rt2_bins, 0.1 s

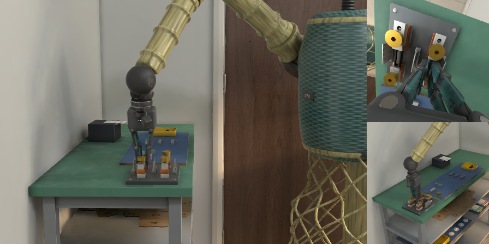R 788 1 62, -5 -10 -99, 92 -40 0, 12. Camera 1219 1398 394, -37 -92 -16, -93 37 0

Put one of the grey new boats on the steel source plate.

0 128 128 128 131 127 128 236
